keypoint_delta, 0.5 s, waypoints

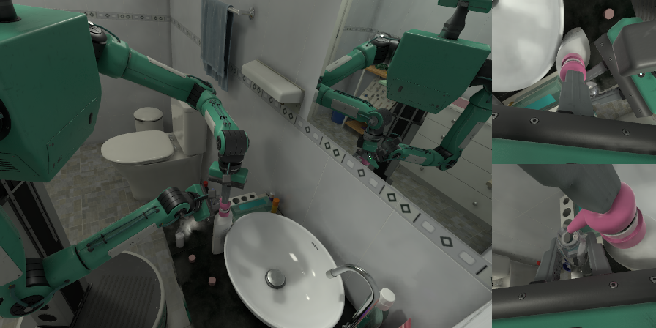R -15 671 661, 58 53 62, 43 44 -79, 30. L 9 601 608, -1 100 -7, -97 0 23, 0. Base. Camera 852, 8 60 80, 99 -13 0

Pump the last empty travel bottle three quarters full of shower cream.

R501501500502502496498498504 L502488500497499501498499501 B500500499
